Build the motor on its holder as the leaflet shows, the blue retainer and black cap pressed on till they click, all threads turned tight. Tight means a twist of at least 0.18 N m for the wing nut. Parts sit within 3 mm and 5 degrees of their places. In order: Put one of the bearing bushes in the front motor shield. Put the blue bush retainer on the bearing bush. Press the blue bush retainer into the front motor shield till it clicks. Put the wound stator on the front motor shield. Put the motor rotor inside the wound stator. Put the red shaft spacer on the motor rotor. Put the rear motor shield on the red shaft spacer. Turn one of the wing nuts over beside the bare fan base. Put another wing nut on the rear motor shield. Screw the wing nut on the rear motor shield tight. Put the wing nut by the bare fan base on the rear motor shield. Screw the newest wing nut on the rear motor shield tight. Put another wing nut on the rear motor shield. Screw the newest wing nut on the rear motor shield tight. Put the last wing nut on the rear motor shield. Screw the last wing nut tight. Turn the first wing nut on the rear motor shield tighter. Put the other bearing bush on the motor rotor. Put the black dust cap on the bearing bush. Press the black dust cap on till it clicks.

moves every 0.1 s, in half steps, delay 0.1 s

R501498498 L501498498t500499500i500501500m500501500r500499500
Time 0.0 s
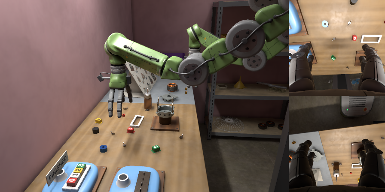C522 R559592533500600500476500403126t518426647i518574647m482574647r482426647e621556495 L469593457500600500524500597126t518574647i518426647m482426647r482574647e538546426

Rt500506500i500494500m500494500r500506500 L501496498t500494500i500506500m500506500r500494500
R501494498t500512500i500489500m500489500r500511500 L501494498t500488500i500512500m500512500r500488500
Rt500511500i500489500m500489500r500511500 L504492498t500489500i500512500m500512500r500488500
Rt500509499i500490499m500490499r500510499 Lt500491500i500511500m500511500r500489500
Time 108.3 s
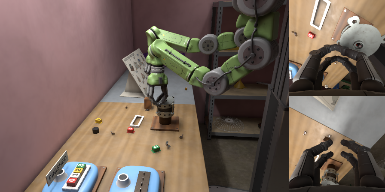C522 R508596565500600500594500535019t519483646i518518646m482518647r482482647e579544537 L508604490496599489596507526000t517503642i518497643m482496645r482504645e565565447

hold
Lt501504504
Lt501502503i500499500
Lr500497499
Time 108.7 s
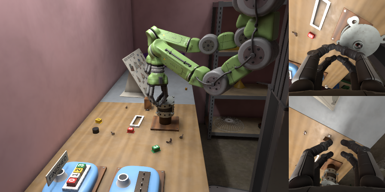C522 R508596565500600500594500535019t519483646i518518646m482518647r482482647e579544537 L508604490496599490596506526000t518502643i518490647m482493648r482507647e565565447

Lt500503504i500501500
Lt500492496i500527486m500527484r500473485
Lt500477483i500547464m500546460r500454461
L502508494t500468470i500556441m500554437r500446438
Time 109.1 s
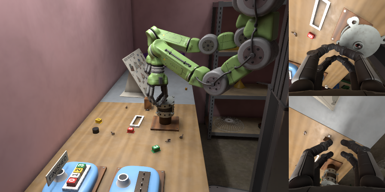C522 R508596566500600500594500535019t519483646i518518646m482518647r482482647e579544537 L508605490496599489596506526000t518499642i518490647m482495647r482505647e565565447

L500494497t500470473i500553445m500552441r500448442
L501488498m500553441r500448442
Li500554443m500553440r500448441
L504496498
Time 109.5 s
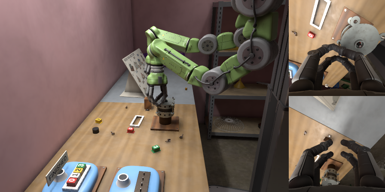C522 R507596565500600500594500535019t519483646i518518646m482518647r482482647e579544537 L508604490497599488596506526000t518496639i518491646m482496646r482504646e565564448

hold
hold
hold
L500496500
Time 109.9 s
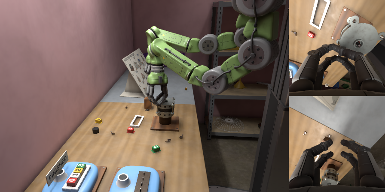C522 R508596565500600500594500535019t519483646i518518646m482518647r482482647e579544537 L508604490497599488596506526000t518496639i518491646m482496646r482504646e565564448

L500492500t501476480i500551452m500549449r500451450
L501492498t500481485i500546462m500545459r500456460
Lt500486489i500539471m500539468r500462469
Lt500491493i500532479m500532476r500469477
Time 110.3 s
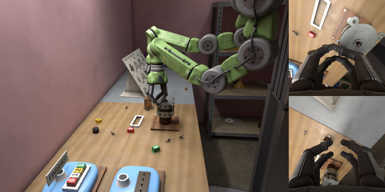C522 R508596565500600500594500535019t519483646i518518646m482518647r482482647e579544537 L508603490497599488596506526000t518497640i518491646m482496646r482504646e564563448

Lt500497497i500523487m500523484r500477485
L501496498t500500498i500517490m500518488r500482488
L501478496502504501500t500506500i500508495m500508493r500492493
L505464491503510500500t500518503i500491500m500490499r500511499
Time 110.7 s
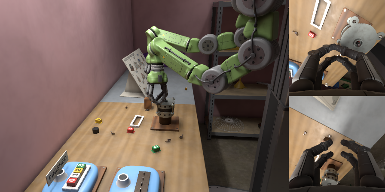C522 R508596565500600500594500535019t519483646i518518646m482518647r482482647e579544537 L508602490497599488596506526000t518502640i518493645m482494645r482505645e564563448

L512476479504530498500t500525505i500479504m500477502r500523502
L517498467504550498500i500479504m500477503r500524503
L520518460504564498500t500510502i500487502m500484502r500516502
L521526458505568497500t500502501m500495501r500506501e539518459
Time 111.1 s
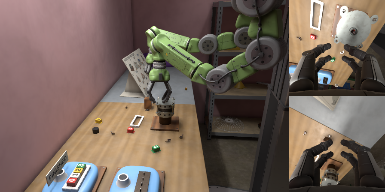C522 R508596565500600500594500535019t519483646i518518646m482518647r482482647e579544537 L509598486495600491600505506032t518525645i518477648m482477646r482522646e568562444

R501498498 L521530455505568497500t500499501i500500499r500500501e540514460
L521532455505568497500m500502500r500498500e539510462
L520532457504570495500t500499501e537508468
L520530457504570495500t500499501i500501500r500498500e534506471
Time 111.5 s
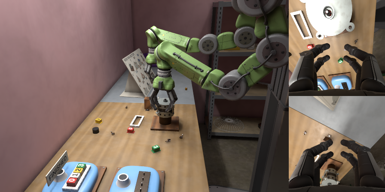C522 R508596565500600500594500535019t519483646i518518646m482518647r482482647e579544537 L514604478495600498591504458037t518526646i518474647m482472647r482528647e576565435

L521530458505568494500m500502500e533502475
Re499500502 L521532458504568493500t500499500e529498480
L520530457502568494500r500499500
L519532458499568494500r500499500
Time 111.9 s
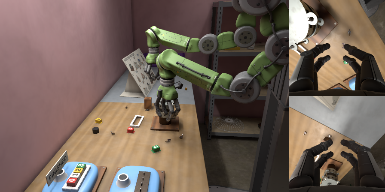C522 R508595565500600500594500535019t519483646i518518646m482518647r482482647e579544537 L518612468500600503554502416035t518525647i518475647m482475647r482526647e584565430

L518534463499562494500t500499500i500501500
L515538469499552494500i500501499m500501500r500499500
L511542480498534496500r500499500
L508540491498516499500
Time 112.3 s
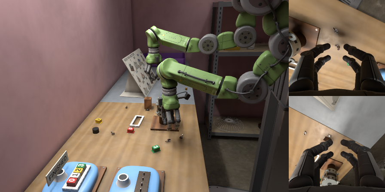C522 R508596565500600500594500535019t519483646i518518646m482518647r482482647e579544537 L522619461506600502516501401033t518524646i518476647m482475647r482525647e588565428

L504526498
L501508498499500502500
hold
hold
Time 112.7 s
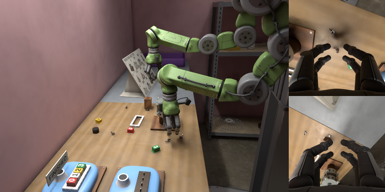C522 R508596565500600500594500535019t519483646i518518646m482518647r482482647e579544537 L522624460506600501512500401032t518524646i518476646m482476647r482524647e588566428

L502500501500488500500
L500504503500476500500
L502506504500470500500
L502506504502468501500
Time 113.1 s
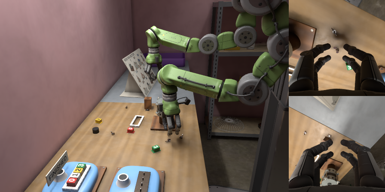C522 R508596565500600500594500535019t519483646i518518646m482518647r482482647e579544537 L522625461506600501523500403033t518524646i518476646m482476647r482524647e588567428

L502506504502466501500
L500506503500466500500
L502506504500466500500
L502508504500466500500
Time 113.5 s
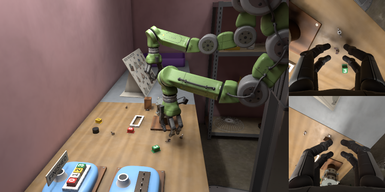C522 R508596565500600500594500535019t519483646i518518646m482518647r482482647e579544537 L522626462505600503545500411033t518524646i518476646m482476647r482524647e589568427

L502510504499466502500
L500512503499470502500
L502520501500478500500
L503528500500488500500
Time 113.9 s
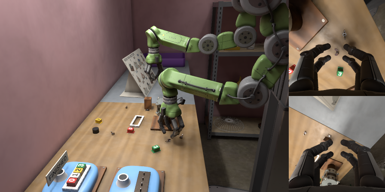C522 R508596565500600500594500535019t519483646i518518646m482518647r482482647e579544537 L522628463504600503563500422033t518524646i518476646m482476647r482524647e589569427

L502532501
L500530500502498501500
L501518498
L501506498
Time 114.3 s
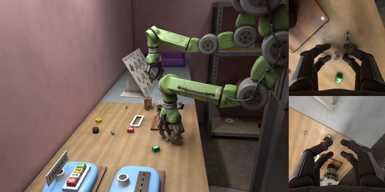C522 R508596565500600500594500535019t519483646i518518646m482518647r482482647e579544537 L522635463504600504568500426033t518524646i518476646m482476647r482524647e589570427

hold
hold
L503500500500502500500t500495500i500504500m500505500r500495500
L504502498
Lt500495500i500504500m500505500r500495500
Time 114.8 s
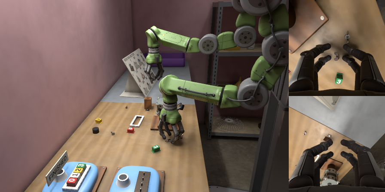C522 R508596565500600500594500535019t519483646i518518646m482518647r482482647e579544537 L522635463504600504567500426031t518523646i518476646m482477647r482524647e589571427

Lt500495500i500504500m500505500r500495500
Lt500495500i500504500m500505500r500495500
Lt500495500i500504500m500505500r500495500
Lt500495500i500504500m500505500r500495500
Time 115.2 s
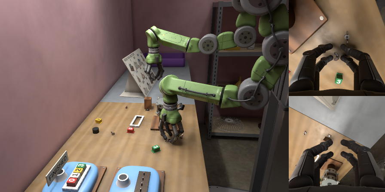C522 R508596565500600500594500535019t519483646i518518646m482518647r482482647e579544537 L522635463503600503567500426017t518515646i518482646m482483647r482518647e589571427

Lt500495500i500504500m500505500r500495500
Lt500495500i500504500m500505500r500495500
Lt500495500i500504500m500505500r500495500
Lt500495500i500504500m500505500r500495500
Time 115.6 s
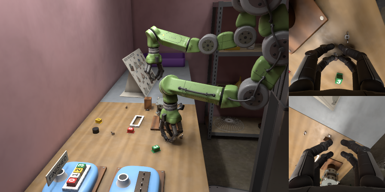C522 R508596565500600500594500535019t519483646i518518646m482518647r482482647e579544537 L522635463503600504567500426007t518509646i518487646m482488647r482513647e589571427

Lt500496500i500504500m500505500r500495500
Li500504500m500501500r500499500
Li500504500
L501500498i500505500
L498482499502498501500i500503500m500502499r500498499
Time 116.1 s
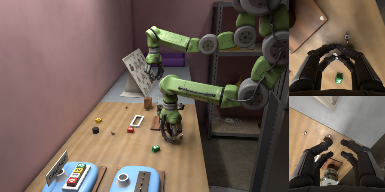C522 R508596565500600500594500535019t519483646i518518646m482518647r482482647e579544537 L522635463503600503567500426000t518505647i518491647m482490647r482511647e589571427

L489462501505496504500t500496498i500505497m500507497r500493497
L469456506506488505500
L450466511507482504500
L436478515507478504500r500494498
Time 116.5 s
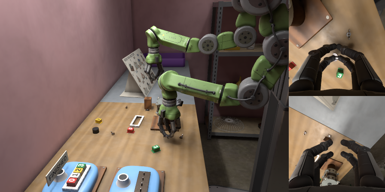C522 R508596565500600500594500535019t519483646i518518646m482518647r482482647e579544537 L519629463501600506570504429000t518505646i518492646m482491647r482510647e589570428

L430484515506476505500
L430488515506476505500
L432490514506476505500
L430488510508476506500
